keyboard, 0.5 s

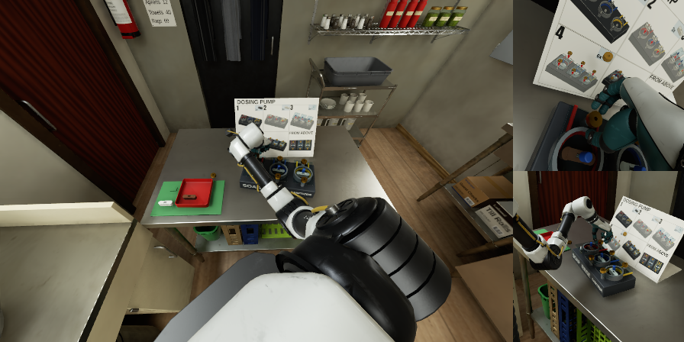R 2 578 583, -1 100 -1, 33 1 95, 32, tips 15 23 124, 24 70 125, 6 70 125, -10 41 64, -22 39 59. Base. Head -40 50. Camera 682, 0 77 64, 100 0 0

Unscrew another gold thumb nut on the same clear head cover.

> a1 f1 w1 e59 x1 ring 0 0 1
